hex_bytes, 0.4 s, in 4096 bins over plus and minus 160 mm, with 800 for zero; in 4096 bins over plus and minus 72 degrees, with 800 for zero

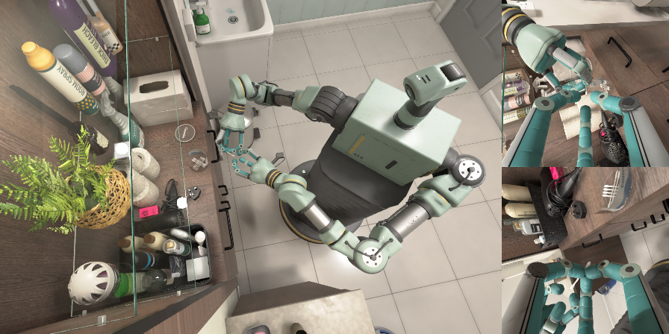R -100 895 399, -25 62 -75, 66 67 34, 1, tips 0 -10 132, 6 5 132, -6 5 133. L -50 862 358, -71 38 59, 52 85 7, 18, tips 0 17 146, 15 -8 147, -15 -8 147. Camera 1912, -1 94 35, 100 1 0

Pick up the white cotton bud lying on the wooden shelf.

7F57F88007FE7F2802FFF800800800800800800800800800800800800800800800DED800800800800800800800800800
